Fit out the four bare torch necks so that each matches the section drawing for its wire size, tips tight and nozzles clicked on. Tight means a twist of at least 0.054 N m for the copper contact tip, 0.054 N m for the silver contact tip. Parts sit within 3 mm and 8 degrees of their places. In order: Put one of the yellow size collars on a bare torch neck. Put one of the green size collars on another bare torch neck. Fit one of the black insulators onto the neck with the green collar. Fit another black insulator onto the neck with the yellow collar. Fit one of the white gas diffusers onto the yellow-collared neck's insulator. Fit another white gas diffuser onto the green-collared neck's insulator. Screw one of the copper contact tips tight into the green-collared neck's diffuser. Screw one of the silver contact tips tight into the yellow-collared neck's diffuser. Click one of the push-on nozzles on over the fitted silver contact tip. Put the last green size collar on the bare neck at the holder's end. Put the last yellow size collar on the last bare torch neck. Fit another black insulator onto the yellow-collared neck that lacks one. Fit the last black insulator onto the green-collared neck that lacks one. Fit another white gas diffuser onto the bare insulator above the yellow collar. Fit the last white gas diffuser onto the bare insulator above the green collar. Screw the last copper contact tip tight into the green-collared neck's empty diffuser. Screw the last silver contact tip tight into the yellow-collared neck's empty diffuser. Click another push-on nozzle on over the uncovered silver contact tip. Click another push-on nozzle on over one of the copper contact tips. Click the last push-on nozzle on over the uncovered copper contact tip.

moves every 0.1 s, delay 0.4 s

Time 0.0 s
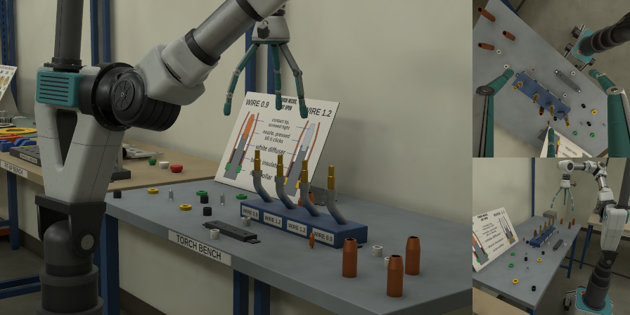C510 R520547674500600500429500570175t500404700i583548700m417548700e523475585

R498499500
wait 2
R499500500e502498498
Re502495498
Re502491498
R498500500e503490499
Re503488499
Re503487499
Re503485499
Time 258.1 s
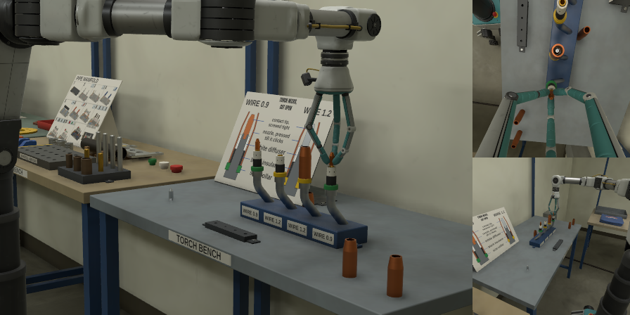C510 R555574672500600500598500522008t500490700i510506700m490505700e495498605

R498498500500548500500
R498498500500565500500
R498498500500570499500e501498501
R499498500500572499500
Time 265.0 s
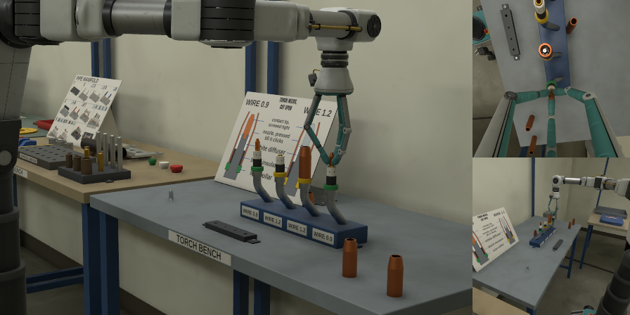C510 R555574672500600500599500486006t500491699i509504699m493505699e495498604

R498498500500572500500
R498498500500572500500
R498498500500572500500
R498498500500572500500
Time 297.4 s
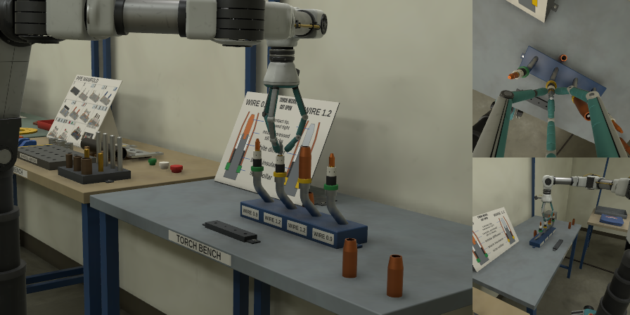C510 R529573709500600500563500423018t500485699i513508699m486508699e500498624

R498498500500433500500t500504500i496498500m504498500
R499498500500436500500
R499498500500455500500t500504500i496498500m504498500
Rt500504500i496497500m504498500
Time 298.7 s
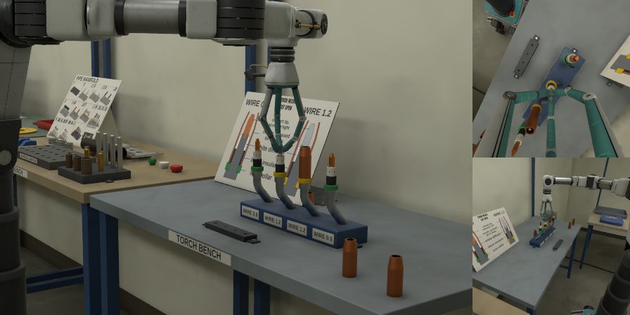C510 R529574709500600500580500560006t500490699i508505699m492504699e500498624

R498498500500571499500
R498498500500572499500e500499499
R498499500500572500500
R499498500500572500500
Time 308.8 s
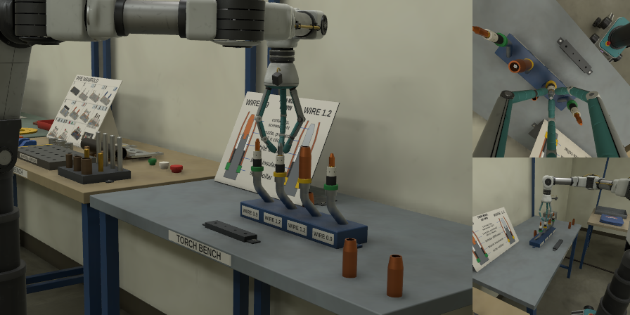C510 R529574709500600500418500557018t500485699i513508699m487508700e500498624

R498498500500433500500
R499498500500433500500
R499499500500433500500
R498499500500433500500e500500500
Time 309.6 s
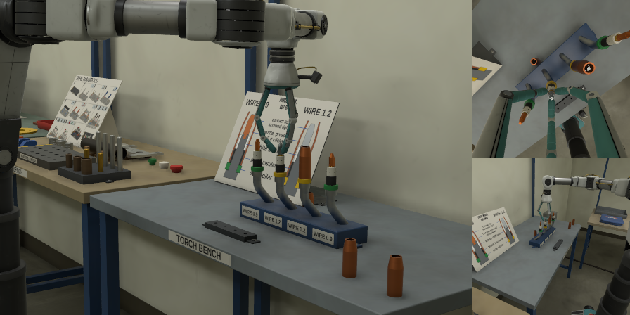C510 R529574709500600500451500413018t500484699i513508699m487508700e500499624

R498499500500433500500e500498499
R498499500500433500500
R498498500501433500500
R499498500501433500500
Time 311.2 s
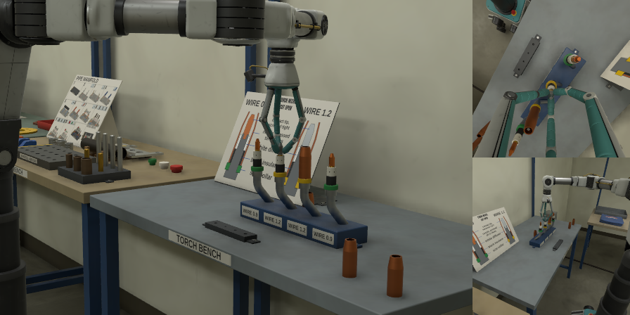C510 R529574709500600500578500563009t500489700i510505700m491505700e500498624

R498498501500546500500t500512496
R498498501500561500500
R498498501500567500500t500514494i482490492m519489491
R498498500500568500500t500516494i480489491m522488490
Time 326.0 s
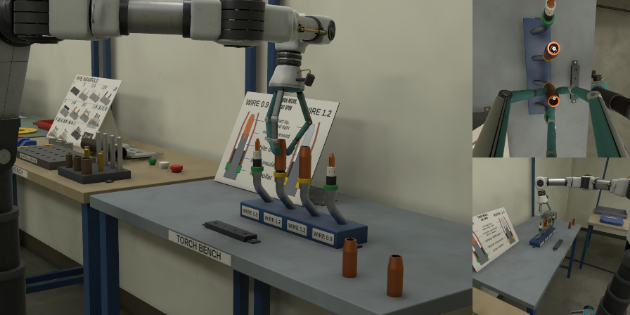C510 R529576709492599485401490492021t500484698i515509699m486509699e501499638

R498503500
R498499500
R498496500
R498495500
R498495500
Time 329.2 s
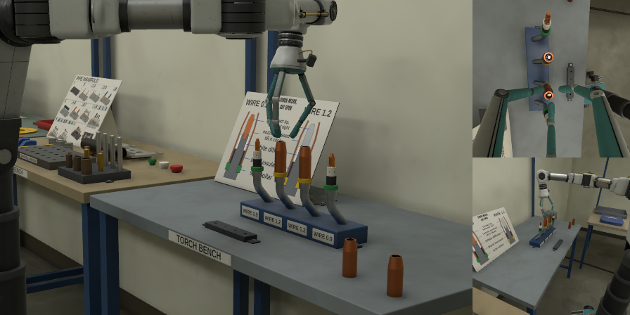C510 R530563705492599485401491491036t500476699i521513700m479512699e501495635

R519522432503500498500
R518523433503500498500
R517524433504500498500
R517524433504500498500
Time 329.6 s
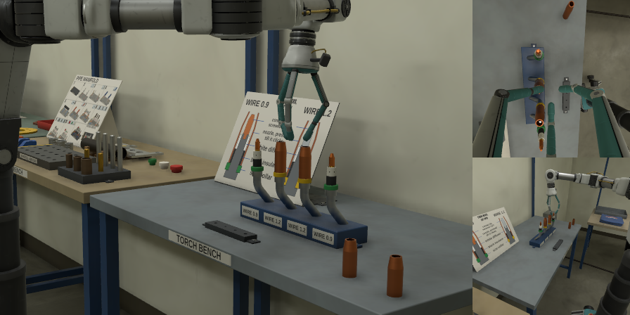C510 R537564685493599488401492491037t500475700i521513700m478512699e499495617

R518525433503500497500
R518525433503500497500
R518526434503500497500
R518526435503500498500
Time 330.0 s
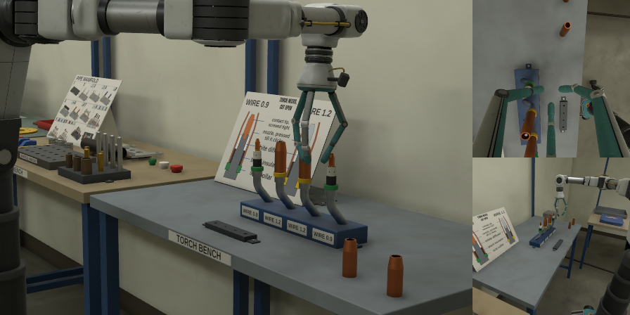C510 R544573661495600493401495491037t500475700i521513700m478512699e492497598

R516526439503500498500
R514525445
R511524456502500498500
R509521467
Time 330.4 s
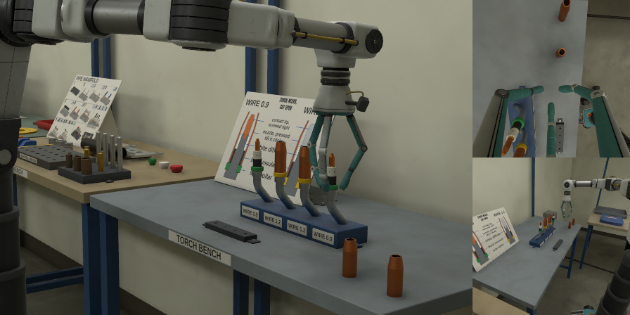C510 R551583637498600497400498490037t500475700i521513700m478512699e484499584

R505518480
R501514490
R499508497
hold
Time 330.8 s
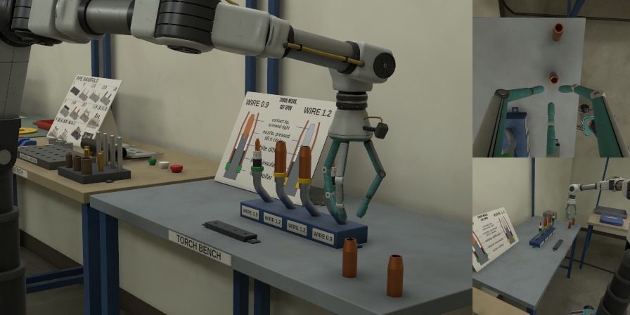C510 R557593619499600500400499490037t500475700i521513700m478512699e480499578

hold
hold
hold
R497503500
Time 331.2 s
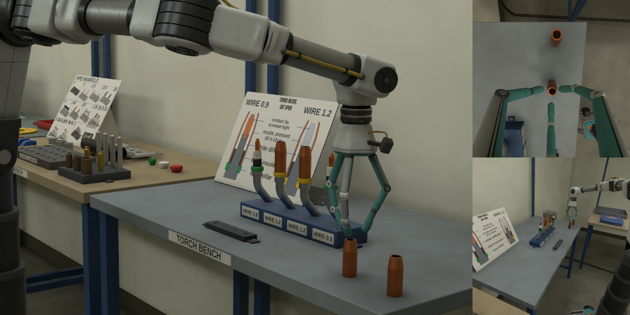C510 R558598615500600500400500490037t500475700i521513700m478512699e480499577

R496509499
R496518499
R498524500
R498528500
R498527501
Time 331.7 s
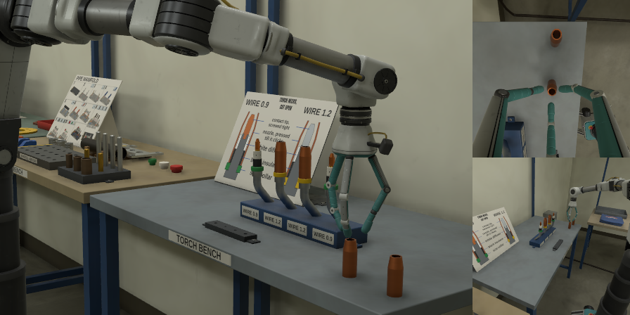C510 R558599615500600500400500490037t500475700i521513700m478512699e480499577

R498520500
R498512500
R498505501
hold
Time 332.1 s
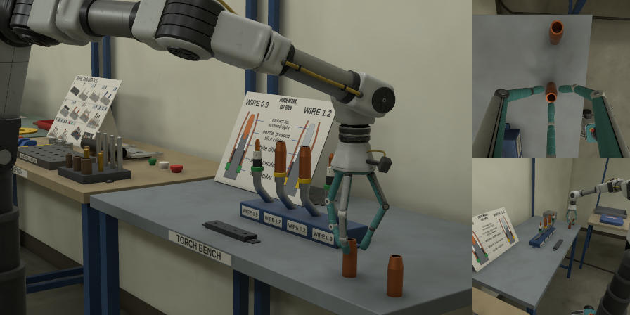C510 R558608615500600500400500490037t500475700i521513700m478512699e481501579

hold
Rt500503500i497498500m502499501
Rt500505500i495497500m504498501
Rt500505500i495497500m504498500
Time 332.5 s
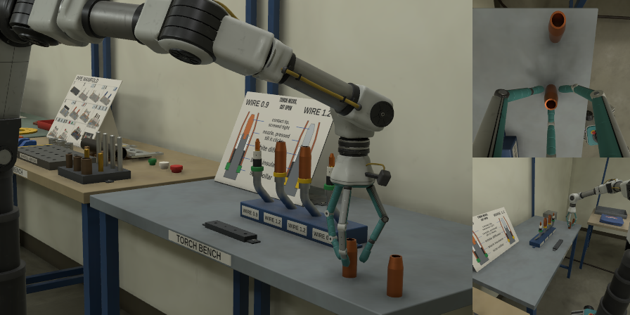C510 R558613615500600500400500490037t500475700i521513700m478512699e482503581

Rt500505500i495497500m505497500
Rt500505500i495497500m505497500
Rt500501500i499499500m505497500
Rt500511496i486491494m513492494
Rt500521492i472484487m526485488
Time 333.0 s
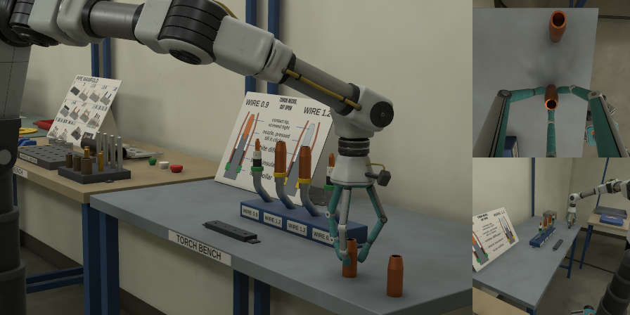C510 R558613615500600500400500490028t500480700i517510700m482510700e482503581

Rt500522492i471484487m527485488
hold
Rt500520493i473483488
Rm527485488
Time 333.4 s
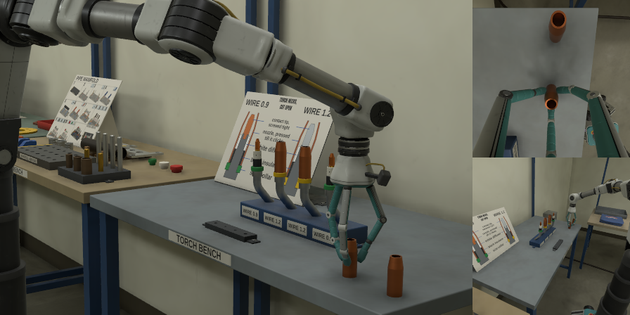C510 R558613615500600500400500490023t500482699i516509700m484509700e482503581

Ri474483488
hold
hold
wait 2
R498497500
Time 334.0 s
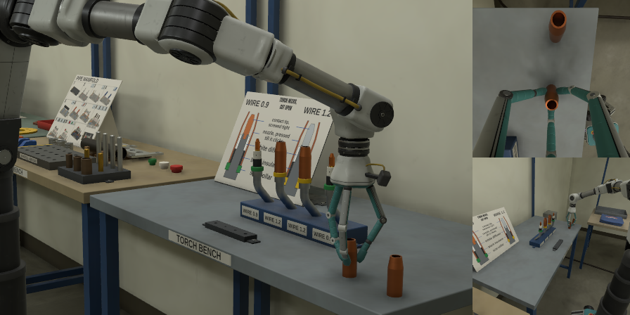C510 R558613615500600500400500490022t500484699i515509699m484509699e482503581

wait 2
R498489502
R498480505
R497467517
R496458531i474483488m527486488
R496450544t500522491i470481485m531484485
R496446551t500525490i467479483m534482483
R495444555t500528489i463477480m537480481
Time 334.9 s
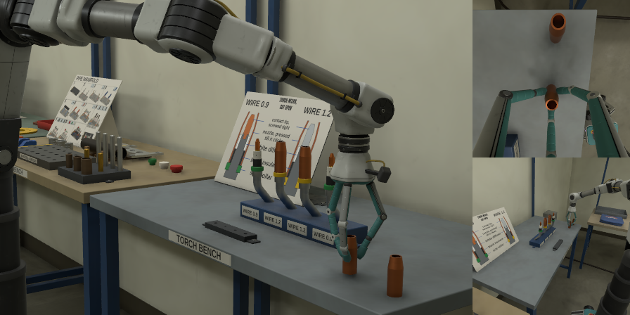C510 R558610615500600500400500490022t500484699i515509700m484509699e481502580

R495444556
R495444556t500527489
R496444556
R496446555
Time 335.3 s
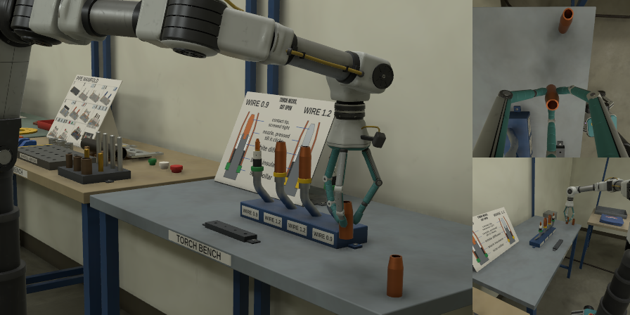C510 R557594629500600500400500490021t500484698i515509699m485509699e482500581

R495449552e519491534
R495456546
R496464539
R497475531
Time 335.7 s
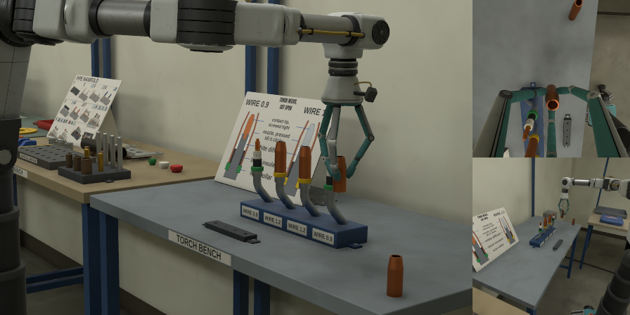C510 R556575649500600500400500490021t500484698i515509699m485510699e488499589

R497485524
R497497514
R498505506
R498506501
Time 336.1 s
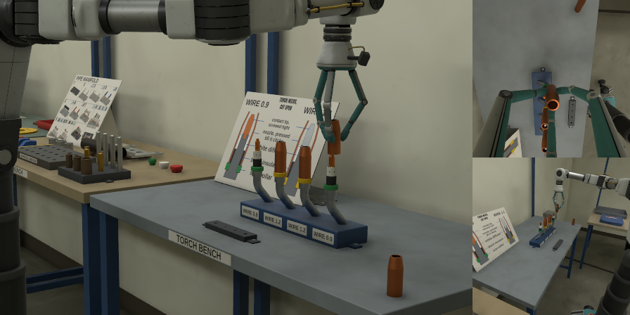C510 R555559666500600500400500490021t500484698i515509699m485510699e494496600

R498503500
hold
hold
Rt500526490i462477480m536478481
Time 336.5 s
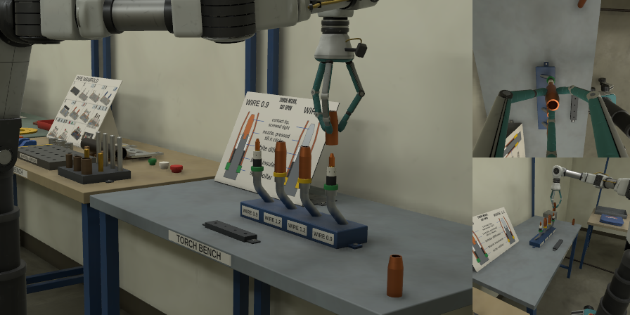C510 R555557672500600500400500490021t500484698i515509699m485510699e495495605

hold
hold
R500504500499500502500
R501510501499500504500
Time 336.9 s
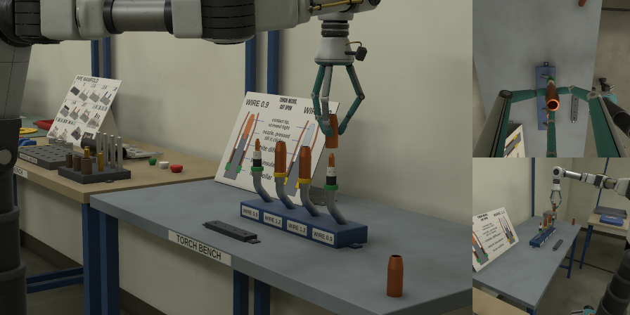C510 R555558672500600500400500490021t500484698i515509699m485510699e495496605

R501515501
R500515500499500502500
R498514499m537480481
R498513500
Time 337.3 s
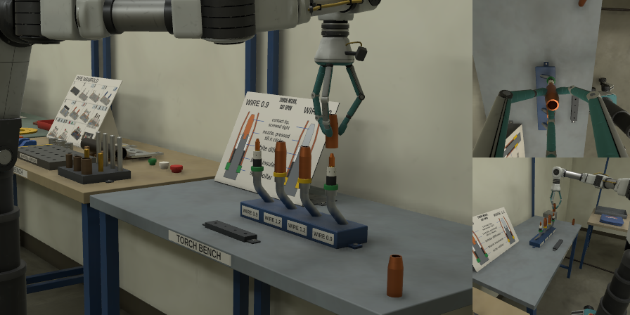C510 R555559672499600500400499490021t500484698i515509699m485509699e496496606

R498514501
R499515501
R498515500
R498514500
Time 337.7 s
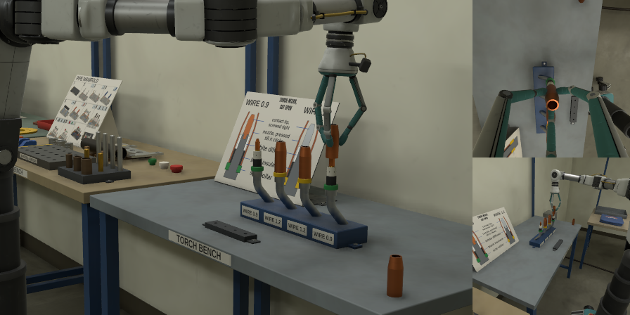C510 R555565672496600499401496490021t500484698i515509699m485509699e496498608

R498514500
R498513500
R498512500
R498513500
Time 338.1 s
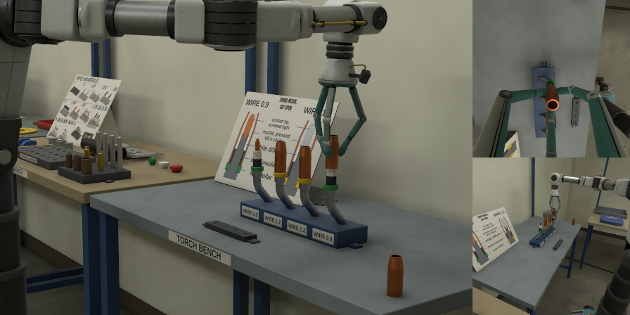C510 R555571672496600498401496490021t500484698i515509699m485509699e496499608

R499514500
R499514499
R499516499
R499513500
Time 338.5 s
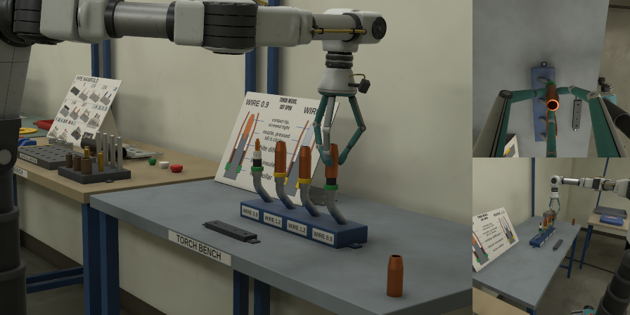C510 R555576672496600499401496490021t500484698i515509699m485509699e496501608

hold
hold
R499503499
R499499499
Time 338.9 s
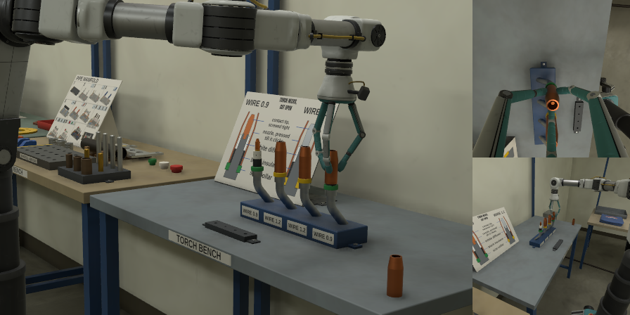C510 R555579672496600499401496491021t500485698i515509699m485510699e496502608

R499497499
R499496499
R498496499
hold
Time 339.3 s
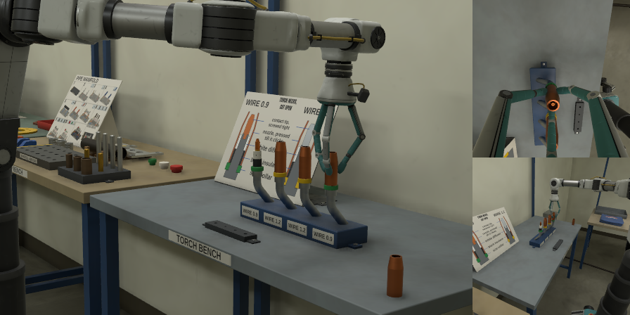C510 R555580672496600499401496491021t500485698i515509699m485510699e496502608

Rt500525491i461478480m537478481
hold
R499496500
hold
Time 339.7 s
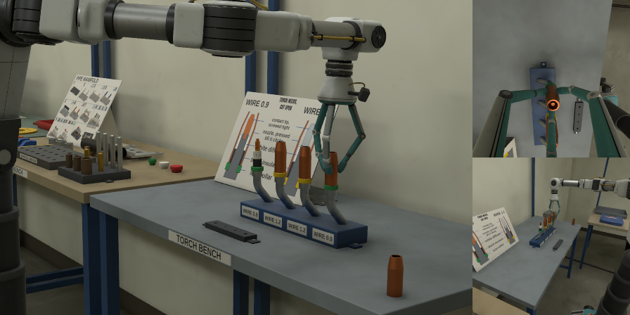C510 R555579672496600499401495490021t500485698i515509699m485510699e496502608

Rt500519494i470483486m529483487
Rt500506498i489494496m510494496
Rt500499500i501500500m499500500
Rt500499500i501500500
R498497500500499500500t500498500i501500500m499500500
R498498500t500498500i501501500m499500500
R498497500t500495500i504502500m497502500
R498490500500501499500
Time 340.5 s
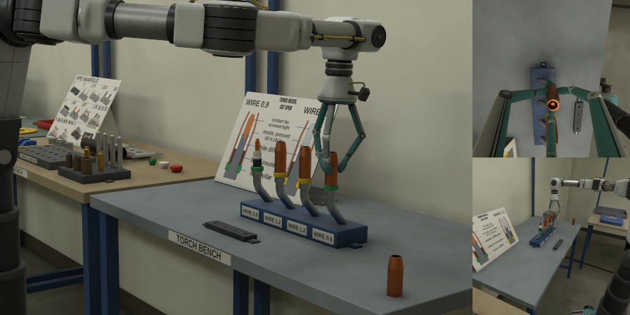C510 R555579672496600499401496490024t500483698i516510700m483510699e496502608

R498481500t500497501m498501500
R498469499t500497501i502500500m498500500
R499462495m499500500
R502465484
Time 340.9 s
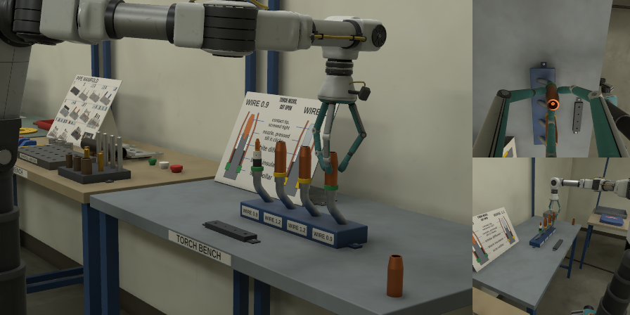C510 R555579672496600499401495490030t500480699i518511700m481511700e496502608

R505474470
R509489452
R512502439
R513513431500500499500
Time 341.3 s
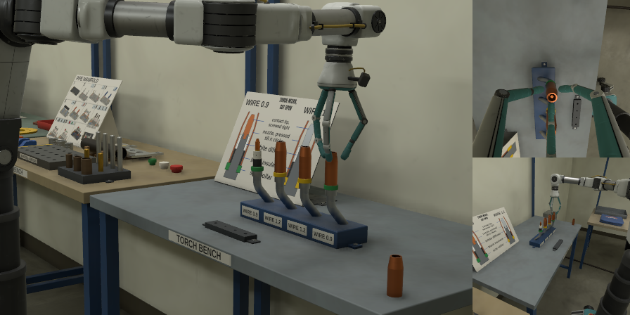C510 R555570672497600499401496490037t500475699i522512700m478512700e496500607

R513519430
R513523431
R513526432500500499500
R513527432500500498500
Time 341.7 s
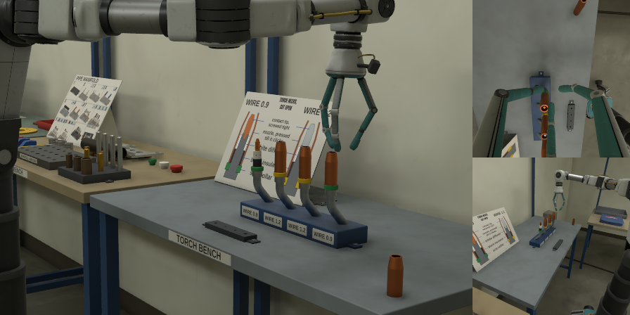C510 R559565657496600499401496491037t500475700i522512700m478512700e493498599

R513527431
R513527431
R512528434501500498500
R512528438
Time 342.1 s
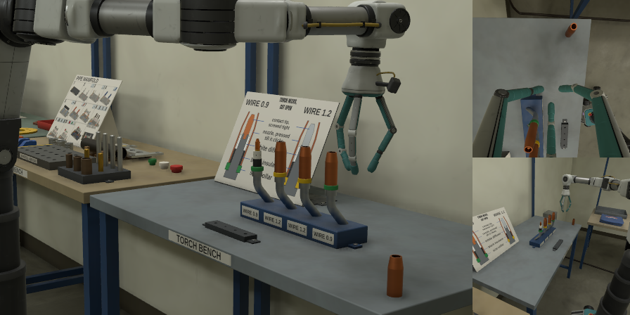C510 R564573632497600499401497490037t500475700i522512700m478512700e488499589

R510527444
R508525454
R506522466
R503518479
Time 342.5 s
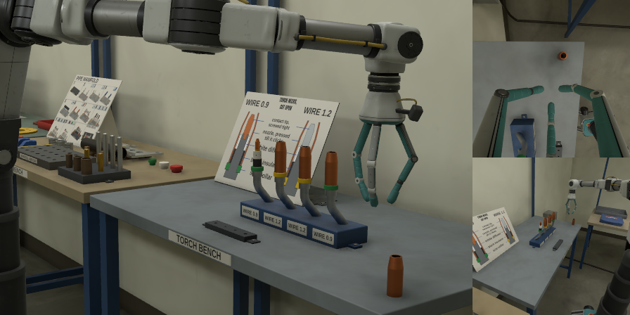C510 R570584608498600500400498490037t500475700i522512700m478512700e484500583

R500514490
R498508497
hold
hold
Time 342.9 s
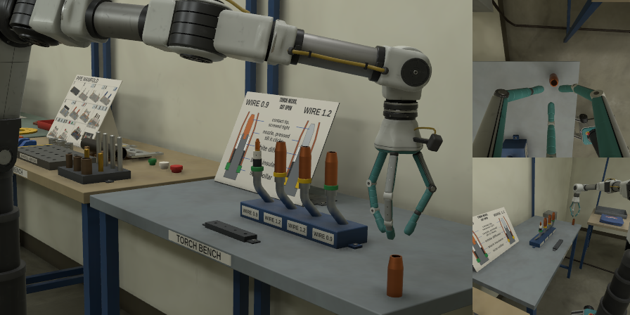C510 R574594590499600501400499490037t500475700i522512700m478512700e485503585

hold
hold
R496503500
R495510500
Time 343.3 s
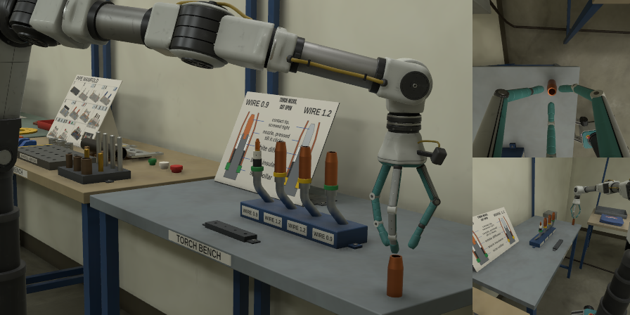C510 R575598588500600500400500490037t500475700i522512700m478512700e486505586

R495518500
R496524501
R497527501
R497527501
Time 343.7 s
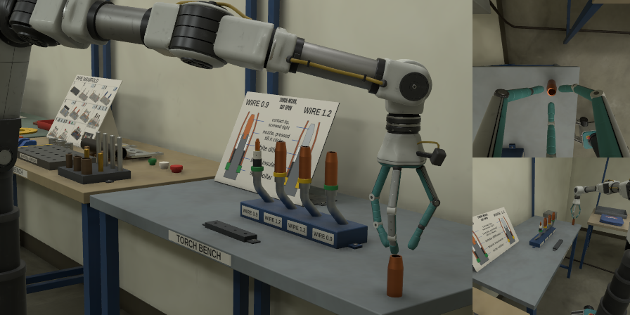C510 R574599587500600500400500490037t500475700i522512700m478512700e485505586

R497520501
R497512501
hold
hold
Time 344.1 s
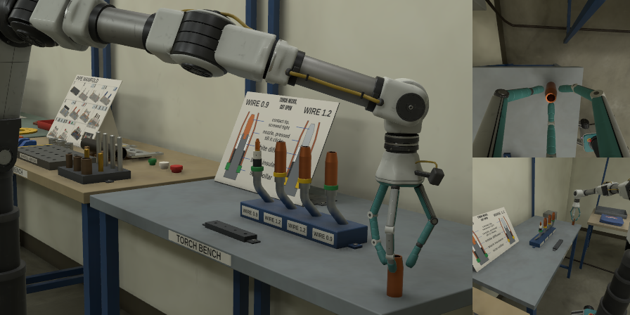C510 R574608587499600500400499490037t500475700i522512700m478512700e486508588

hold
R497498501t500503500i496498500m503498500
Rt500505500i494497500m505497500
Rt500505500
